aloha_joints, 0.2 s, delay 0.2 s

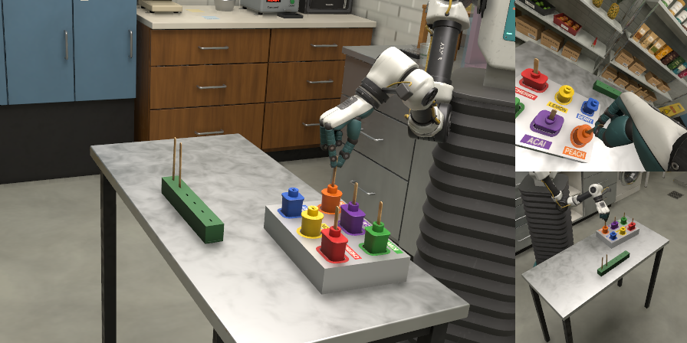R joints 19 -3 104 -32 -95 44, 485 -298 162, 6 0 -100, 59 -81 3, 0, tips 15 40 124, 17 51 126, 6 45 63, -10 43 56, -22 42 51. Torso joints 459. Base. Camera 1779 43 641, -87 -34 -36, -39 92 7
[0.335, -0.047, 1.813, -0.555, -1.656, 0.773, 0.00, 0.015, 0.040, 0.124, 0.017, 0.051, 0.126, 0.006, 0.045, 0.063, -0.010, 0.043, 0.056, -0.022, 0.042, 0.051, 0.459, 0.000, 0.000, 0.000]

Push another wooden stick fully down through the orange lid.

[0.292, -0.047, 1.775, -0.552, -1.588, 0.813, 0.00, 0.018, 0.052, 0.119, 0.019, 0.039, 0.121, 0.006, 0.044, 0.063, -0.010, 0.043, 0.056, -0.021, 0.042, 0.051, 0.459, 0.000, 0.000, 0.000]
